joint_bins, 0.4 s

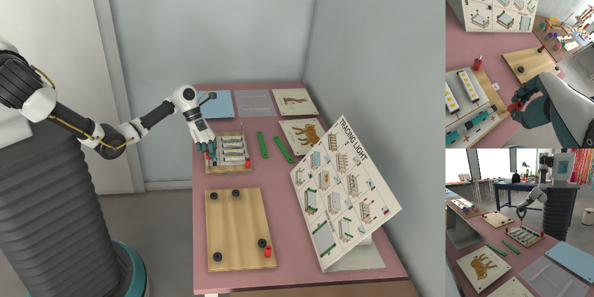R joints 29 1 73 -37 -103 92, 500 -348 96, 6 -1 -100, -18 -98 0, 11, tips 15 32 125, 25 57 126, 5 58 125, -10 43 56, -22 42 51. Torso joints 448. Base. Camera -157 -1098 906, 55 56 -62, 72 -69 1

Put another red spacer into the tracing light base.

123 128 113 130 144 140 0 128 128 128 128 127 127 129 129 128 128 128 128 128 128 128 128 128 128 128
